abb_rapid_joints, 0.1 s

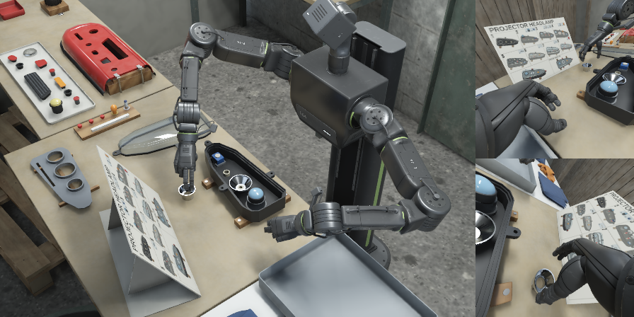R joints 115 38 -122 100 101 -35 10, 555 -87 83, 1 0 -100, 66 75 0, 71, tips 12 -2 105, 20 81 106, 5 81 105, -8 34 56, -18 33 50. L joints 57 72 -48 102 114 -66 3, 483 259 119, -27 -47 -84, -87 50 0, 24, tips 13 -21 105, 20 -58 106, 5 -57 105, -8 -34 55, -18 -32 50. Torso joints 630. Base. Camera 1158 1053 1311, -42 -61 -67, -81 58 -3
T_ROB_R: MoveAbsJ [115.0,37.7,-122.0,100.3,100.6,-34.7,9.6], vmax, fine, tool0;
T_ROB_R: g_MoveTo 70.8;
T_ROB_R: Set_thumb [12.4,-2.2,104.7];
T_ROB_R: Set_index [20.0,80.9,105.6];
T_ROB_R: Set_middle [5.2,81.4,105.3];
T_ROB_R: Set_ring [-8.3,33.8,55.7];
T_ROB_R: Set_little [-18.1,32.9,50.4];
T_ROB_L: MoveAbsJ [57.2,71.7,-47.5,101.6,114.0,-66.0,3.3], vmax, fine, tool0;
T_ROB_L: g_MoveTo 23.9;
T_ROB_L: Set_thumb [13.0,-20.9,104.6];
T_ROB_L: Set_index [19.9,-57.5,105.6];
T_ROB_L: Set_middle [4.9,-57.3,105.1];
T_ROB_L: Set_ring [-8.2,-33.6,55.3];
T_ROB_L: Set_little [-17.6,-32.4,49.8];
Set_torso [629.6];
Set_base [0.0,0.0,0.0];

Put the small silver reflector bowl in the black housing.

T_ROB_R: MoveAbsJ [111.9,37.3,-122.8,97.2,99.0,-32.8,9.6], vmax, fine, tool0;
T_ROB_R: g_MoveTo 71.1;
T_ROB_R: Set_thumb [12.5,-2.9,104.5];
T_ROB_R: Set_index [20.0,81.3,105.8];
T_ROB_R: Set_middle [5.2,81.9,105.4];
T_ROB_R: Set_ring [-8.2,33.8,55.2];
T_ROB_R: Set_little [-17.9,33.0,50.2];
T_ROB_L: MoveAbsJ [57.1,71.7,-47.5,101.6,114.1,-66.1,3.2], vmax, fine, tool0;
T_ROB_L: g_MoveTo 24.1;
T_ROB_L: Set_thumb [13.0,-20.7,104.6];
T_ROB_L: Set_index [19.8,-57.6,105.5];
T_ROB_L: Set_ring [-8.3,-33.5,55.5];
T_ROB_L: Set_little [-17.4,-32.4,49.8];
Set_base [0.0,-0.1,0.0];
